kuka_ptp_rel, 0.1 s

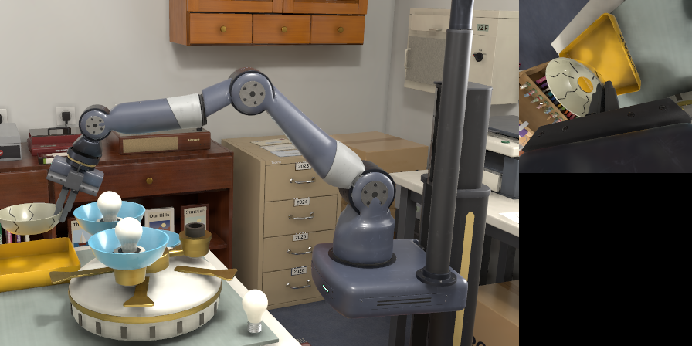R joints 2 56 41 1 61 -92, 762 -19 142, 38 0 -92, -92 1 -38, 4. Torso joints 412. Base. Camera 609 1423 606, -19 -95 -25, -98 19 2

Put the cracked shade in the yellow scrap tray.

PTP_REL {A1 -0.02, A2 1.00, A3 -0.06, A4 -0.24, A5 -0.96, A6 0.54}
GRIP(0.0)
